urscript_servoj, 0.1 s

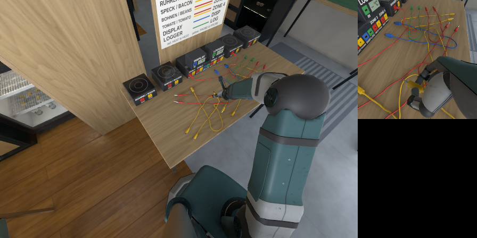R joints -36 42 102 5 71, 534 396 892, -14 60 -79, 88 -29 -38, 2, tips 19 34 106, 19 57 108, 6 45 62. Torso joints 646. Base. Head 42 62. Camera -12 216 1579, 35 31 -88, 67 -75 0
servoj([-0.6364, 0.7321, 1.7824, 0.0832, 1.2364])
rq_move(250)
set_thumb([0.019, 0.034, 0.106])
set_index([0.019, 0.057, 0.108])
set_middle([0.006, 0.045, 0.062])
set_torso([0.646])
set_base([0.000, 0.000, 0.0000])
set_head([0.7299, 1.0833])

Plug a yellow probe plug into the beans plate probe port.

servoj([-0.6356, 0.7362, 1.7766, 0.0867, 1.2351])
rq_move(255)
set_thumb([0.020, 0.042, 0.103])
set_index([0.021, 0.048, 0.104])
set_middle([0.006, 0.045, 0.063])
set_base([0.002, 0.000, 0.0001])
set_head([0.7280, 1.0831])
